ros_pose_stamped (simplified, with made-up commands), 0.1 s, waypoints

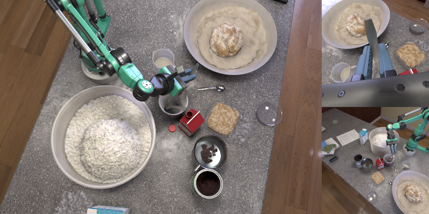R 337 -59 261, 54 63 -56, 77 -64 2, 10. Camera 341 -372 959, -8 28 -96, 96 27 0
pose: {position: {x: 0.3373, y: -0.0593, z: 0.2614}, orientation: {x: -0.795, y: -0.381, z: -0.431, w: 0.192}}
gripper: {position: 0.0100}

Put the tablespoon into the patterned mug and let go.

pose: {position: {x: 0.3368, y: -0.0600, z: 0.1932}, orientation: {x: -0.791, y: -0.376, z: -0.442, w: 0.193}}
gripper: {position: 0.0004}
